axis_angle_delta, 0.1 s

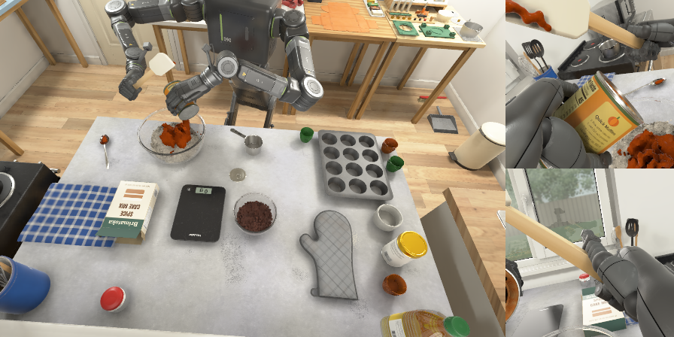R 527 -170 252, 43 78 -46, 86 -20 47, 0, tips 65 98 76, 23 44 58, 5 45 53, -13 42 47, -28 38 45. L 500 -35 259, 9 -38 -92, -77 56 -30, 57, tips 17 -10 123, 21 -84 124, 4 -81 125, -12 -82 121, -28 -87 109. Base. Camera 1067 416 865, -55 -17 -82, -35 94 4

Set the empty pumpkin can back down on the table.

right position: 0.6 1.2 0.4; rotation: 0.92 -0.18 0.34 4.4; thumb: 0.0 -0.3 0.4; index: 0.1 0.1 -0.1; middle: 0.0 0.2 0.0; ring: 0.0 0.1 0.0; little: 0.0 0.0 0.0
left position: -0.7 -5.3 -0.6; rotation: -0.75 0.31 -0.59 6.8; gripper: 4.2; thumb: 0.2 -4.0 -0.9; index: 0.0 2.3 -0.3; middle: -0.1 1.1 -0.2; ring: 0.0 0.4 -0.1; little: 0.0 0.1 0.0
base: 0.0 0.0 0.0
